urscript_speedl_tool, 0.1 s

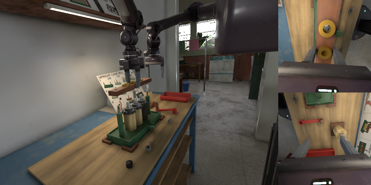R 93 134 874, 0 100 0, -85 0 52, 85. L -38 129 639, 0 100 0, 85 0 -53, 43. Base. Camera 376, -2 26 97, 100 8 0

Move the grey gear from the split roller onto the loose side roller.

speedl(in_tool([0.000, 0.000, 0.000, 0.00, 0.00, 0.00]), a=5) # right
rq_move(58) # right
speedl(in_tool([0.000, 0.000, 0.000, 0.00, 0.00, 0.00]), a=5) # left
rq_move(178) # left
set_base([0.000, 0.000, 0.00])
